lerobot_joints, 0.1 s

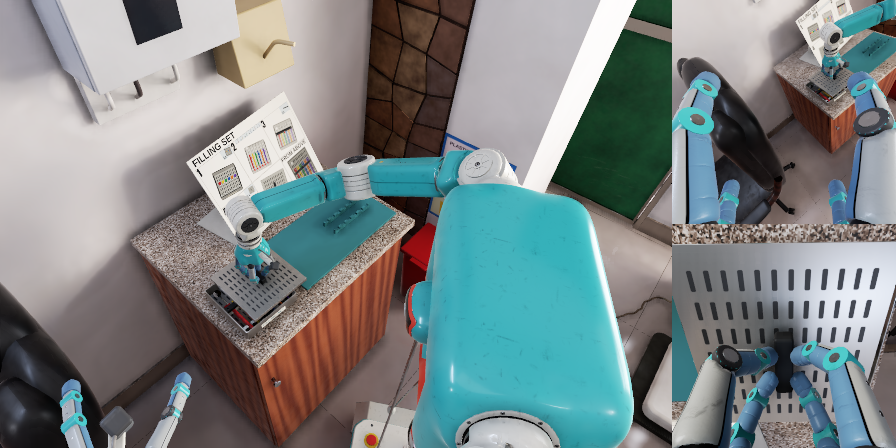R joints 58 31 -51 71 63 -92 30, 537 -200 849, -2 0 -100, 98 21 -2, 20, tips 0 -16 122, 17 0 122, 0 17 123, -16 0 122. L joints 47 78 5 102 -64 82 -78, 442 330 1300, 47 -71 -52, -62 -69 38, 126, tips 0 73 123, 73 0 123, 0 -73 123, -73 0 123. Torso joints 470. Base. Camera 202 442 1792, 13 -66 -74, -98 -21 1
{"right_j1.pos": 58.1, "right_j2.pos": 31.4, "right_j3.pos": -51.0, "right_j4.pos": 70.9, "right_j5.pos": 62.7, "right_j6.pos": -92.5, "right_j7.pos": 30.2, "right_grip.pos": 16, "right_thumb_x.pos": 0.0, "right_thumb_y.pos": -16.3, "right_thumb_z.pos": 122.0, "right_index_x.pos": 16.6, "right_index_y.pos": 0.0, "right_index_z.pos": 122.3, "right_middle_x.pos": 0.0, "right_middle_y.pos": 16.9, "right_middle_z.pos": 123.0, "right_ring_x.pos": -16.3, "right_ring_y.pos": 0.0, "right_ring_z.pos": 122.5, "left_j1.pos": 46.9, "left_j2.pos": 77.6, "left_j3.pos": 5.4, "left_j4.pos": 102.3, "left_j5.pos": -64.1, "left_j6.pos": 82.1, "left_j7.pos": -77.7, "left_grip.pos": 100, "left_thumb_x.pos": 0.0, "left_thumb_y.pos": 72.7, "left_thumb_z.pos": 123.1, "left_index_x.pos": 72.8, "left_index_y.pos": 0.0, "left_index_z.pos": 123.1, "left_middle_x.pos": 0.0, "left_middle_y.pos": -72.8, "left_middle_z.pos": 123.1, "left_ring_x.pos": -72.8, "left_ring_y.pos": 0.0, "left_ring_z.pos": 123.1, "t1.pos": 470.4, "forward.pos": 0.0, "left.pos": 0.0, "turn_left.pos": 0.0}

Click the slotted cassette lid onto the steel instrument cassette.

{"right_j1.pos": 60.2, "right_j2.pos": 26.6, "right_j3.pos": -52.0, "right_j4.pos": 63.5, "right_j5.pos": 61.4, "right_j6.pos": -90.3, "right_j7.pos": 28.6, "right_grip.pos": 4, "right_thumb_x.pos": 0.0, "right_thumb_y.pos": 3.3, "right_thumb_z.pos": 110.2, "right_index_x.pos": -11.7, "right_index_y.pos": 0.0, "right_index_z.pos": 102.7, "right_middle_x.pos": 0.0, "right_middle_y.pos": -13.0, "right_middle_z.pos": 102.0, "right_ring_x.pos": 12.6, "right_ring_y.pos": 0.0, "right_ring_z.pos": 102.5, "left_j1.pos": 47.0, "left_j2.pos": 77.6, "left_j3.pos": 5.4, "left_j4.pos": 102.4, "left_j5.pos": -64.1, "left_j6.pos": 82.0, "left_j7.pos": -77.7, "left_grip.pos": 100, "left_thumb_x.pos": 0.0, "left_thumb_y.pos": 72.7, "left_thumb_z.pos": 123.1, "left_index_x.pos": 72.8, "left_index_y.pos": 0.0, "left_index_z.pos": 123.1, "left_middle_x.pos": 0.0, "left_middle_y.pos": -72.8, "left_middle_z.pos": 123.1, "left_ring_x.pos": -72.8, "left_ring_y.pos": 0.0, "left_ring_z.pos": 123.1, "t1.pos": 470.4, "forward.pos": -0.2, "left.pos": -0.1, "turn_left.pos": 0.0}
